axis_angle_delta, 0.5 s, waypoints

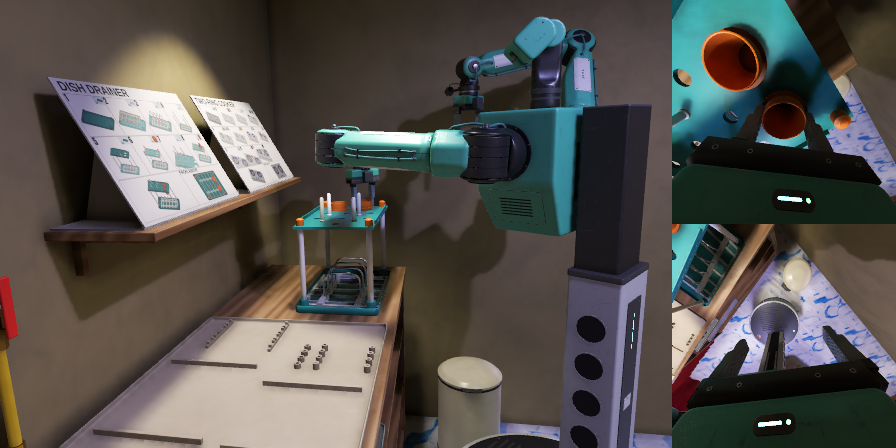R 399 -180 525, 0 0 -100, 0 -100 0, 110. L 659 67 294, -2 1 -100, -22 -98 0, 58. Base. Camera -530 1232 546, 74 -64 -19, -66 -75 -4

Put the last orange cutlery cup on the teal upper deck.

right position: 0.0 0.0 0.0; rotation: -0.93 0.36 -0.10 0.1
left position: 0.0 0.0 -0.7; rotation: 0.57 -0.82 0.05 0.4; gripper: 7.8
base: 0.0 0.0 0.0
